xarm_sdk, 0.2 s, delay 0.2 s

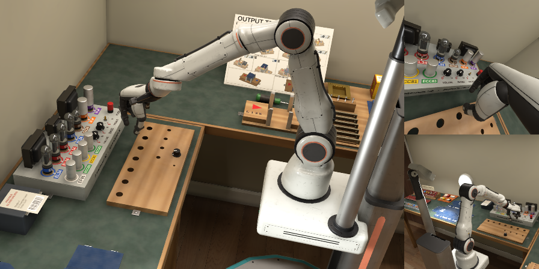R 665 -99 100, 6 -2 -100, 79 -62 6, 20, tips 21 37 176, 21 96 179, 9 62 105, -14 57 93, -30 55 85. Base. Camera 232 1339 1152, 10 -81 -58, -98 -19 9
arm.set_servo_cartesian([664.5, -98.6, 100.0, 176.7, -1.0, 52.0])
arm.set_gripper_position(127)
arm.move_thumb(20.8, 37.2, 176.2)
arm.move_index(21.5, 96.1, 178.5)
arm.move_middle(9.0, 61.6, 105.2)
arm.move_ring(-14.1, 57.2, 93.4)
arm.move_little(-30.0, 55.0, 84.5)
base.move(0.0, 0.0, 0.0)

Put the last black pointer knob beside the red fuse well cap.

arm.set_servo_cartesian([584.7, -94.4, 87.4, 176.8, -0.1, 27.9])
arm.set_gripper_position(130)
arm.move_thumb(21.0, 36.8, 176.7)
arm.move_index(21.4, 95.3, 178.6)
arm.move_middle(8.8, 61.9, 105.6)
arm.move_ring(-14.2, 57.0, 93.4)
arm.move_little(-29.9, 55.1, 84.3)
